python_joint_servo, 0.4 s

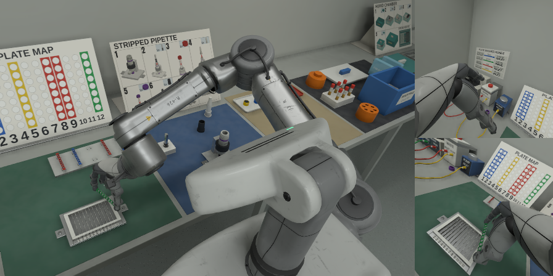R joints 106 31 -94 109 -119 57 -78, 508 115 64, -5 18 -98, 96 28 0, 52, tips 11 4 134, 16 97 136, 7 47 74, -11 44 66. L joints -12 105 58 133 -116 89 -62, 476 394 390, 77 -14 -62, -40 -86 -31, 104, tips 9 10 133, 25 -112 135, 6 -113 135, -11 -113 131. Torso joints 594. Base. Camera -60 221 765, 61 -45 -65, -51 -85 11
right.servo_j([1.845, 0.542, -1.638, 1.907, -2.078, 0.995, -1.361])
right.gripper.move(0.052)
right.move_thumb(0.011, 0.004, 0.134)
right.move_index(0.016, 0.097, 0.136)
right.move_middle(0.007, 0.047, 0.074)
right.move_ring(-0.011, 0.044, 0.066)
left.servo_j([-0.217, 1.824, 1.016, 2.320, -2.031, 1.551, -1.083])
left.gripper.move(0.104)
left.move_thumb(0.009, 0.010, 0.133)
left.move_index(0.025, -0.112, 0.135)
left.move_middle(0.006, -0.113, 0.135)
left.move_ring(-0.011, -0.113, 0.131)
torso.move(0.594)
base.move(0.000, 0.000, 0.000)

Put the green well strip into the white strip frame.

right.servo_j([1.705, 0.638, -1.553, 2.024, -2.260, 0.970, -1.069])
right.gripper.move(0.038)
right.move_thumb(0.011, 0.008, 0.134)
right.move_index(0.016, 0.093, 0.136)
right.move_ring(-0.011, 0.044, 0.067)
